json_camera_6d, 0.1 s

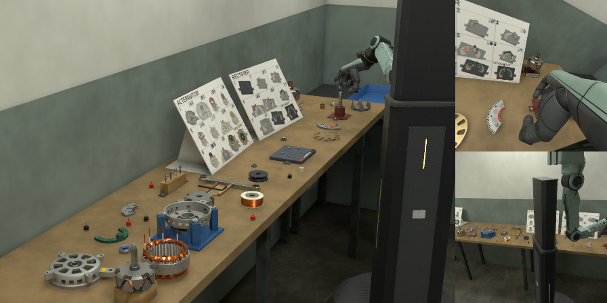R 519 -262 3102, -21 97 15, -54 -24 80, 29, tips 22 23 128, 22 89 130, 8 53 90, -13 48 80. Base. Camera 884, 0 -95 -32
{"arm": {"position": [0.519, -0.262, 3.102], "rotation": [-0.812, -0.087, -0.577, -0.544, -0.242, 0.803], "gripper": 0.029, "thumb": [0.022, 0.023, 0.128], "index": [0.022, 0.089, 0.130], "middle": [0.008, 0.053, 0.090], "ring": [-0.013, 0.048, 0.080]}, "base": [0.000, 0.000, 0.000]}

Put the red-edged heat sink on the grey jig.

{"arm": {"position": [0.518, -0.261, 3.102], "rotation": [-0.806, -0.085, -0.586, -0.554, -0.240, 0.797], "gripper": 0.029, "thumb": [0.021, 0.023, 0.129], "index": [0.022, 0.090, 0.130], "middle": [0.008, 0.053, 0.090], "ring": [-0.013, 0.048, 0.080]}, "base": [0.000, 0.000, 0.000]}
